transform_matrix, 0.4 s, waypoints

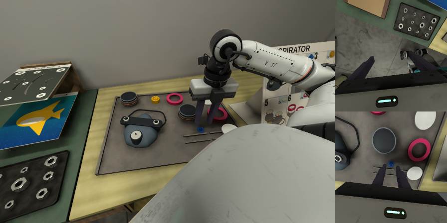R 269 -379 64, 0 0 -100, -61 -80 0, 36. L 405 394 279, 0 0 -100, 0 -100 0, 128. Base. Head -44 43. Camera 130 -58 413, 53 -51 -68, -69 -72 0
right matrix: 0.796 -0.606 0.001 0.269 -0.606 -0.796 -0.003 -0.379 0.002 0.002 -1.000 0.064; gripper: 0.036
left matrix: 1.000 0.001 0.001 0.405 0.001 -1.000 0.000 0.394 0.001 0.000 -1.000 0.279; gripper: 0.128
base: 0.000 0.000 0.000
head: -0.768 0.752

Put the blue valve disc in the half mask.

right matrix: 0.790 -0.613 0.000 0.269 -0.613 -0.790 -0.003 -0.379 0.002 0.003 -1.000 0.024
